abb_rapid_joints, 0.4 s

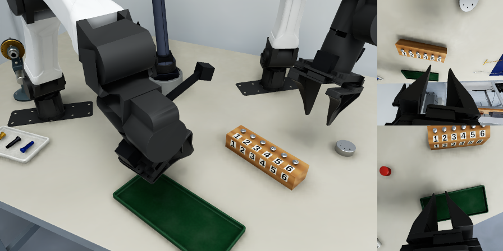R joints 26 31 76 74 67 80, 370 -31 100, -19 35 -92, 82 57 4, 24. L joints 11 6 95 67 75 -49, 377 223 132, 15 -30 -94, 89 46 -1, 40. Camera 787 -128 477, -77 19 -61, 24 97 1
T_ROB_R: MoveAbsJ [25.7,31.3,76.4,73.8,66.6,80.3], vmax, fine, tool0;
T_ROB_R: g_MoveTo 23.7;
T_ROB_L: MoveAbsJ [11.4,6.3,94.7,66.6,74.5,-49.2], vmax, fine, tool0;
T_ROB_L: g_MoveTo 40.5;

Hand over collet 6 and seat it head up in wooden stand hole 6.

Stop;
